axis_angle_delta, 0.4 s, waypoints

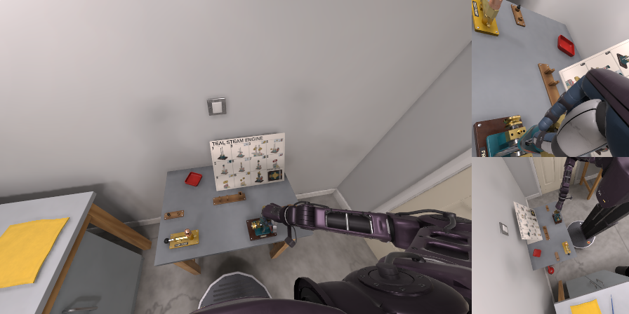R 324 -176 189, 0 0 -100, 73 68 0, 0, tips 13 29 104, 15 43 103, 6 36 59, -8 33 53, -18 33 48. Base. Camera 123 -14 831, 66 -11 -75, -17 -99 0

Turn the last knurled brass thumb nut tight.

position: 0.6 -0.4 0.1; rotation: -0.30 -0.89 -0.34 0.8; gripper: 1.2; thumb: 0.0 -0.8 0.0; index: -0.4 2.2 0.2; middle: -0.1 0.0 0.3; ring: 0.0 0.0 0.2; little: 0.0 0.0 0.1
base: 0.0 0.0 0.0
